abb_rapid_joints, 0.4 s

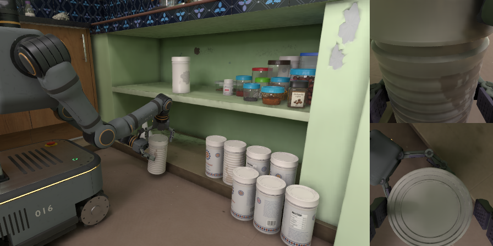R joints 23 -5 85 15 -97 -44, 567 -105 204, 16 35 -92, 77 -63 -10, 106. L joints 31 -11 30 77 -60 -117, 567 -102 125, 26 -92 -29, -97 -26 -4, 91. Torso joints 87. Camera -163 -921 599, 72 63 -27, 66 -75 0
T_ROB_R: MoveAbsJ [22.9,-5.2,84.6,15.4,-96.8,-44.3], vmax, fine, tool0;
T_ROB_R: g_MoveTo 106.0;
T_ROB_L: MoveAbsJ [30.8,-10.5,29.5,76.6,-59.6,-116.6], vmax, fine, tool0;
T_ROB_L: g_MoveTo 90.9;
Set_torso [86.8];

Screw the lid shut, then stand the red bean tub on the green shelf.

T_ROB_R: MoveAbsJ [30.8,-10.3,74.6,0.2,-104.6,-50.0], vmax, fine, tool0;
T_ROB_L: MoveAbsJ [30.7,-10.5,29.7,76.6,-59.7,-116.6], vmax, fine, tool0;
T_ROB_L: g_MoveTo 81.4;
